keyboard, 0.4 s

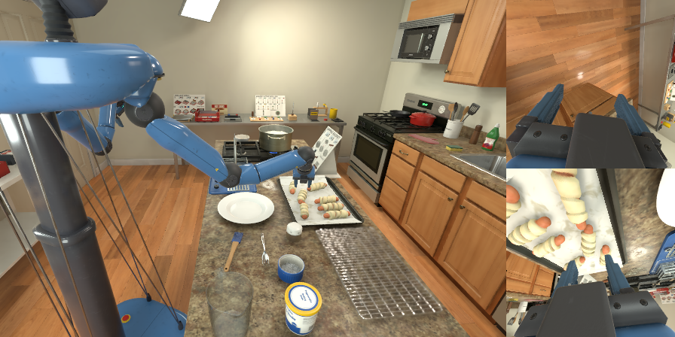R 248 564 1062, 12 86 50, -99 5 15, 51. L -752 377 1496, -2 84 53, 33 -50 80, 94. Base. Camera 1601, 1 42 91, 100 -2 0

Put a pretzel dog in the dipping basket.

R> a5 r9 w39 l1
